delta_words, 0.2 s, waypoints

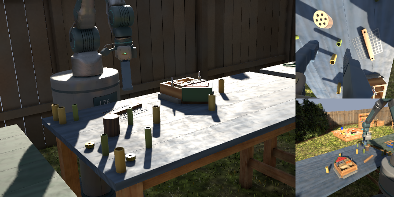R -93 280 1185, 1 100 1, -11 -1 99, 68. Base. Camera 1191, -1 28 96, 100 5 0

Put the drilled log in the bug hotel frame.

R left 35 down 9 near 51 tipnear 1 cw 4 tipleft 1 B500500500
